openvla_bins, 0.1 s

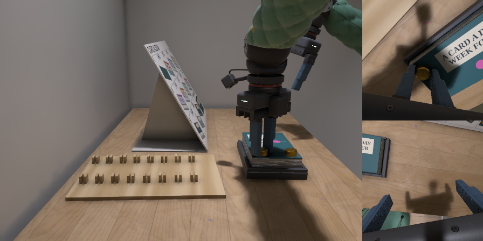R 287 -115 901, -33 90 30, -28 -39 87, 110. L 167 57 669, 2 96 26, 81 -17 56, 27. Base. Camera 1092, -1 -96 -26

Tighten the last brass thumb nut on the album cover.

128 128 128 128 128 128 255 128 128 128 128 128 128 87 128 128 128
